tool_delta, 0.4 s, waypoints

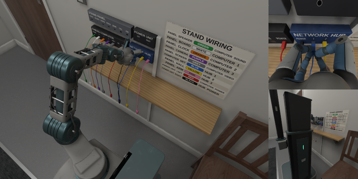R -6 768 836, 46 65 61, 32 52 -80, 9, tips 0 -14 158, 21 0 125, 0 14 160, -15 0 160. Base. Camera 1693, 0 80 61, 100 0 0

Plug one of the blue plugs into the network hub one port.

R507495508500501500491t500500500i500500500m500493497r507500497 B500500500
